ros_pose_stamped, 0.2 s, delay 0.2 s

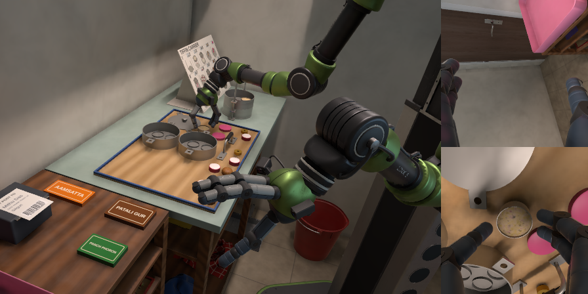R 424 -565 48, 0 0 -100, -95 -32 0, 54, tips 0 -36 145, 12 35 147, -12 35 146. L 565 316 324, 92 18 -34, -33 -6 -94, 126, tips 0 75 145, 12 -74 147, -12 -74 147. Base. Camera 672 670 663, -22 -84 -49, -97 19 12
right_pose: {position: {x: 0.4237, y: -0.5654, z: 0.0482}, orientation: {x: 0.811, y: -0.585, z: 0.001, w: 0.002}}
right_gripper: {position: 0.0539}
right_thumb: {thumb_x: 0.0000, thumb_y: -0.0359, thumb_z: 0.1449}
right_index: {index_x: 0.0115, index_y: 0.0350, index_z: 0.1465}
right_middle: {middle_x: -0.0115, middle_y: 0.0354, middle_z: 0.1464}
left_pose: {position: {x: 0.5652, y: 0.3165, z: 0.3243}, orientation: {x: -0.632, y: 0.519, z: -0.364, w: 0.446}}
left_gripper: {position: 0.1261}
left_thumb: {thumb_x: 0.0000, thumb_y: 0.0752, thumb_z: 0.1454}
left_index: {index_x: 0.0115, index_y: -0.0741, index_z: 0.1465}
left_middle: {middle_x: -0.0115, middle_y: -0.0741, middle_z: 0.1465}
base: {forward: 0.0000, left: 0.0000, turn_left: 0.000}

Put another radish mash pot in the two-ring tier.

right_pose: {position: {x: 0.4235, y: -0.5656, z: 0.0335}, orientation: {x: 0.811, y: -0.585, z: -0.001, w: 0.002}}
right_gripper: {position: 0.0542}
right_thumb: {thumb_x: 0.0000, thumb_y: -0.0361, thumb_z: 0.1450}
right_index: {index_x: 0.0115, index_y: 0.0348, index_z: 0.1466}
right_middle: {middle_x: -0.0115, middle_y: 0.0356, middle_z: 0.1465}
left_pose: {position: {x: 0.5653, y: 0.3163, z: 0.3243}, orientation: {x: -0.632, y: 0.519, z: -0.365, w: 0.446}}
base: {forward: -0.0001, left: -0.0001, turn_left: 0.000}
